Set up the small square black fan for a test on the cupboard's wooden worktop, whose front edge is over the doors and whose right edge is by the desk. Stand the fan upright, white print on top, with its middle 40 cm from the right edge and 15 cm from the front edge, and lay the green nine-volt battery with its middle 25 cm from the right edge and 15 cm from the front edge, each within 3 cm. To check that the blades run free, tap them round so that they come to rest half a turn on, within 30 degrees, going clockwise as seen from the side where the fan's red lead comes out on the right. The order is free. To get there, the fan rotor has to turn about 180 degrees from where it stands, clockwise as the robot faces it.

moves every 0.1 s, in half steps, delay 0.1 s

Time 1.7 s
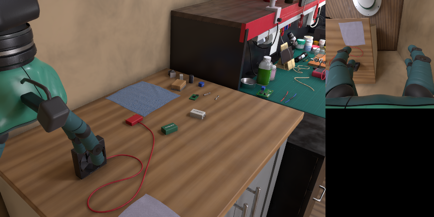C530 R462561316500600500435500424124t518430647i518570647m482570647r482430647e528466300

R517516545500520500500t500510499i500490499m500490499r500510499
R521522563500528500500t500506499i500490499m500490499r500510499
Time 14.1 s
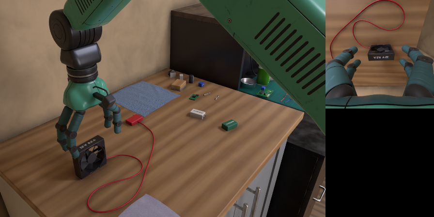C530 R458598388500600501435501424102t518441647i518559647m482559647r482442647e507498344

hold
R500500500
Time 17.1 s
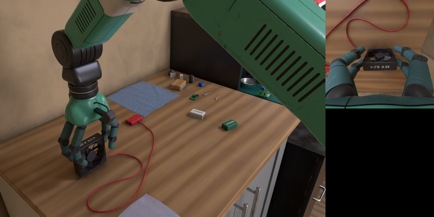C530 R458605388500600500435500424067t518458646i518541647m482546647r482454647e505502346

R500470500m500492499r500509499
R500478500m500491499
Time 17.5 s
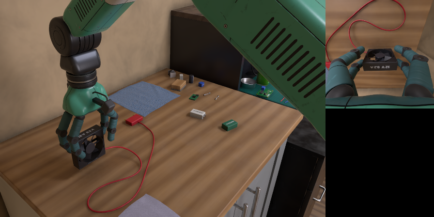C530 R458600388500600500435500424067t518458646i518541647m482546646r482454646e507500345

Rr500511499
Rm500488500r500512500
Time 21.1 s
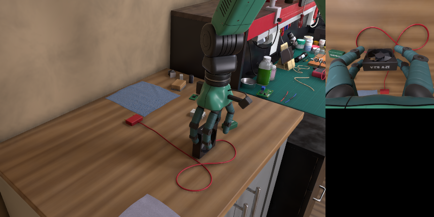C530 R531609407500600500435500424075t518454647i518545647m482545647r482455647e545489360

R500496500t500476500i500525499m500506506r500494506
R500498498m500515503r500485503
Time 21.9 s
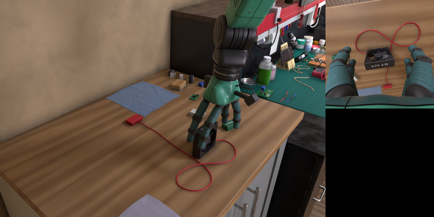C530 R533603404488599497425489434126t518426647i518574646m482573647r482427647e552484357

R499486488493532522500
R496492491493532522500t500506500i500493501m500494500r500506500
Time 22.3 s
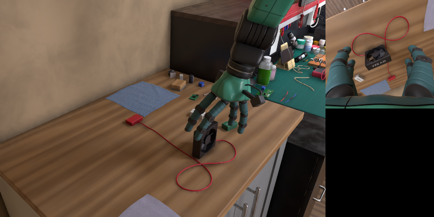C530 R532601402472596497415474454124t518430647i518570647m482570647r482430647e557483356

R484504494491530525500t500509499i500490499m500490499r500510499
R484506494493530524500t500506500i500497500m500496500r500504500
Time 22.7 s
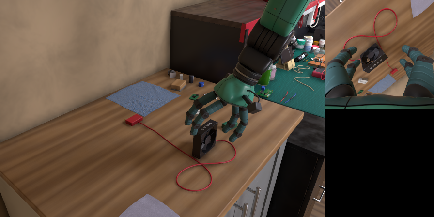C530 R528601401455590500413457475101t518442647i518559647m482559647r482441647e561483357

R480508494493532522500t500501500i500498500m500498500r500502500
R480508494493532524500t500501500i500498500m500499500r500501500
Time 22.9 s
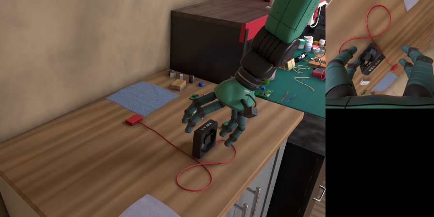C530 R526602400449586504415450487098t518440647i518555647m482555647r482445647e561484358

R480506494493532524500t500507500i500493500m500493500r500507500
R482508494493532522500t500502500i500502500m500502500r500498500
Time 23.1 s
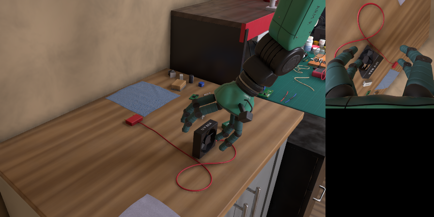C530 R524603400442581508419442498097t518441647i518555647m482555647r482445647e562485359

R482508494493528522500
R485506495494524520500t500498499
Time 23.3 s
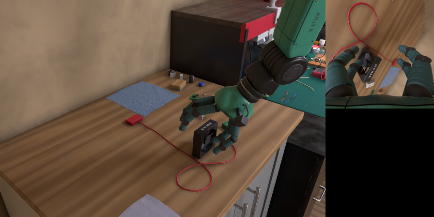C530 R522603399437577513424436508092t518445647i518553647m482553647r482447647e563487361

R489504496497518513500r500498499
R493502498498512509500
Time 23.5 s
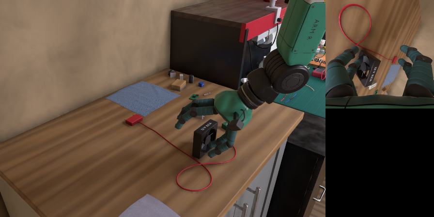C530 R520604399433573517429431515097t518443647i518556647m482556647r482444647e563488362

R495502497499508504500
R498502499499504502500
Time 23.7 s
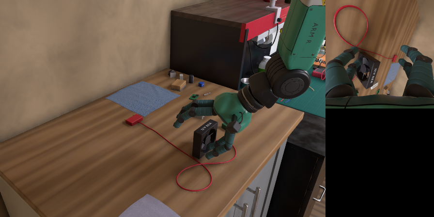C530 R519604399432571519431430518097t518443646i518556647m482557647r482443647e563488362

R498500500
hold
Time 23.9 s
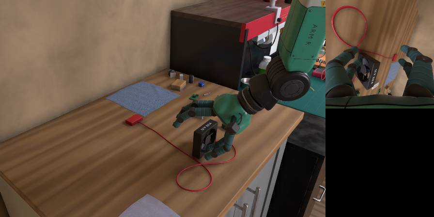C530 R519604399432571519432429519097t518443646i518556647m482557647r482443646e563488362

hold
hold
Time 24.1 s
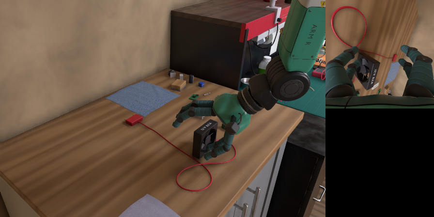C530 R519604399432571519432429519097t518443646i518556647m482557647r482443646e563488362

R492500508
R486500518500502500500
R485502516
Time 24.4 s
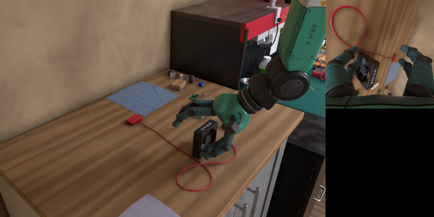C530 R518604400432571519432429519097t518443646i518556647m482557647r482443646e562489362

R492500510
R495500505
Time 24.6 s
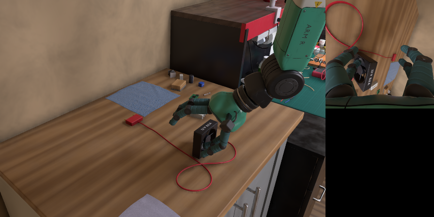C530 R517604401432571520432429520097t518443646i518556647m482557647r482443646e561489363

R497498503
R497496503
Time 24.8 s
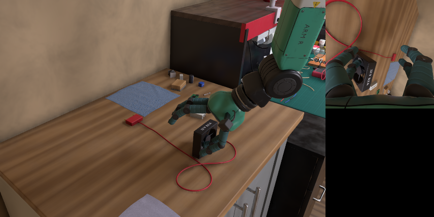C530 R516604402432571520432429520097t518443646i518556647m482557647r482443646e561489363

R499490502
R501484504
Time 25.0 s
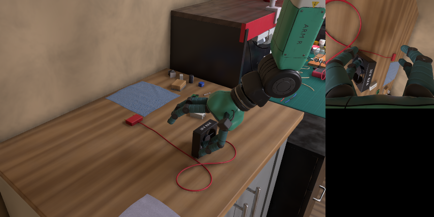C530 R516604402432571520432429520097t518443646i518556647m482557647r482443646e561488362

R503480505
R506480509
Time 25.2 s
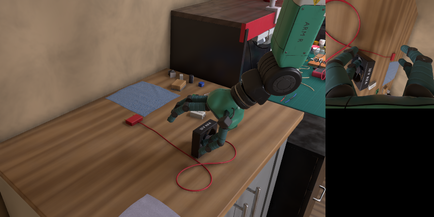C530 R516602403432571520432429520097t518443646i518556647m482557647r482443646e561487361

R509482512
R512484518
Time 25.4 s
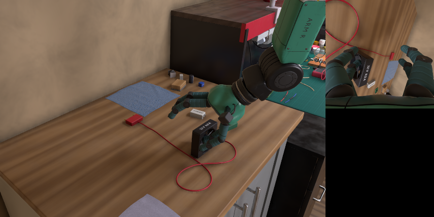C530 R517600403432571520432429520097t518443646i518556647m482557647r482443646e562486360

R513488520
R515496519
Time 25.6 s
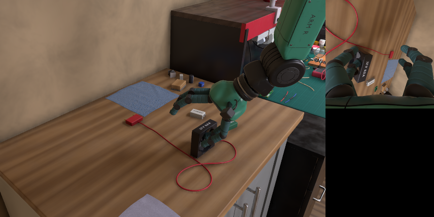C530 R518598405432571520432429520097t518443646i518556647m482557647r482443646e563486360

R515500519
R517506519
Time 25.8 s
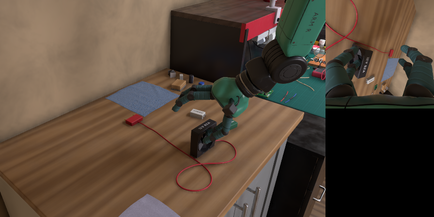C530 R520598407432571520432429520097t518443646i518556647m482557647r482443646e564486361

R514510517
R514514515
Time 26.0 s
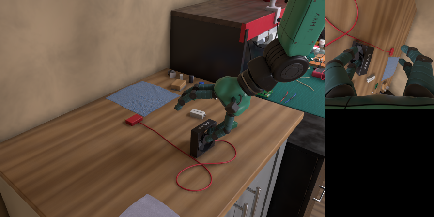C530 R521598409432571520432429520097t518443646i518556647m482557647r482443646e565488362

R509518512
R507520511
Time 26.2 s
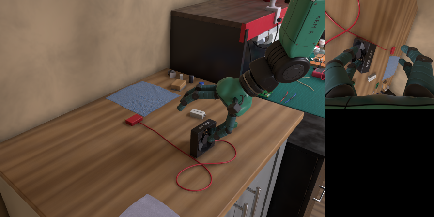C530 R523600411432571520432429520097t518443646i518556647m482557647r482443646e566489363

R504520507
R503514503
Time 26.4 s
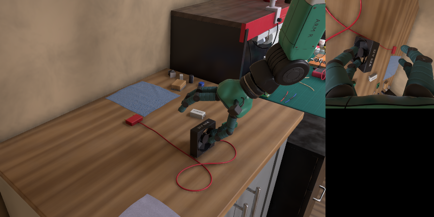C530 R523602412432571520432429520097t518443646i518556647m482557647r482443646e566491365

R502508501
R500506500
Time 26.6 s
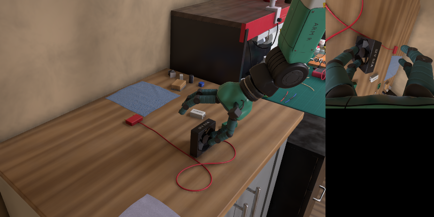C530 R523603412432571520432429520097t518443646i518556647m482557647r482443646e566492366

R500504500
hold
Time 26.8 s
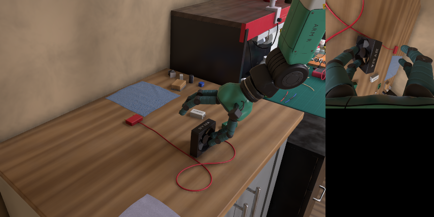C530 R524604412432571520432429520097t518443646i518556647m482557647r482443646e566492366

hold
R505500495
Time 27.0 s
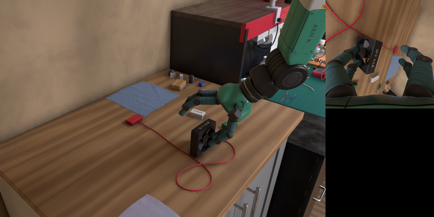C530 R524604412432571520432429520097t518443646i518556647m482557647r482443646e566492366

R512500489
R521498483
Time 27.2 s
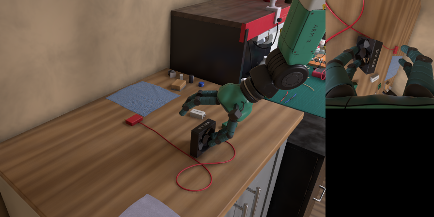C530 R524604411432571520432429520097t518443646i518556647m482557647r482443646e567492366

R527492477
R533478474
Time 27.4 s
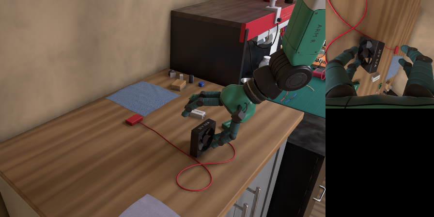C530 R527604409432571520432429520097t518443646i518556647m482557647r482443646e569491364

R540464470
R546454468
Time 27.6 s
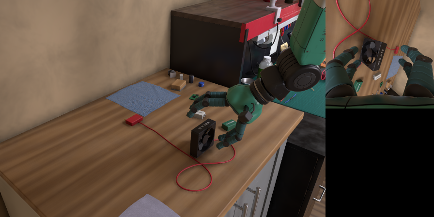C530 R530601407432571520432429520097t518443646i518556647m482557647r482443646e572487361

R548452468
R542454469
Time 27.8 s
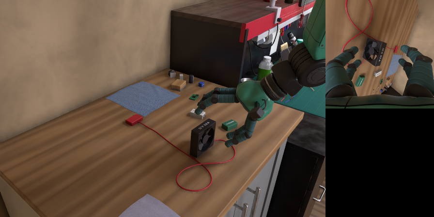C530 R535596403432571520432429520097t518443646i518556647m482557647r482443646e575483356

R535462475
R524474482
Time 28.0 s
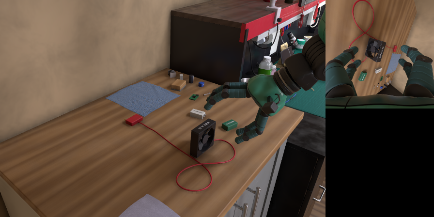C530 R539591400432571520432429520097t518443646i518556647m482557647r482443646e577480352

R516482490
R509490494
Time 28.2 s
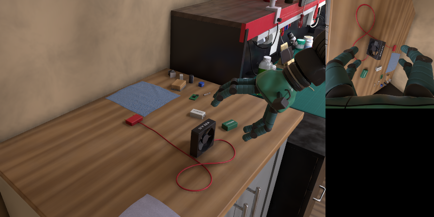C530 R542589398432571520432429520097t518443646i518556647m482557647r482443646e578478350

R505494497
hold
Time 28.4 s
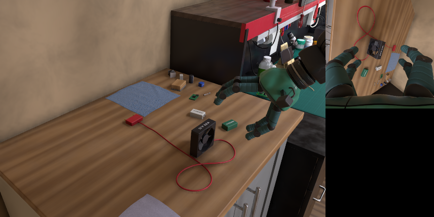C530 R543588398432571520432429520097t518443646i518556647m482557647r482443646e578478349

hold
hold
